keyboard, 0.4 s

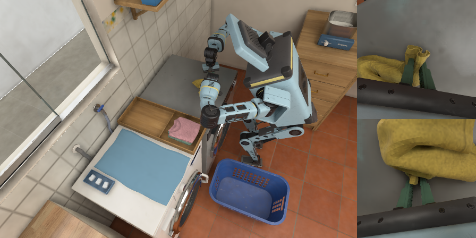R 130 1159 1159, 3 98 -17, -99 1 -11, 17. L 89 1155 999, -12 97 22, -86 1 -52, 13. Base. Camera 2023, -8 82 57, 100 10 0

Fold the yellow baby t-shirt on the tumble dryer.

R> x9 L> f1 x7
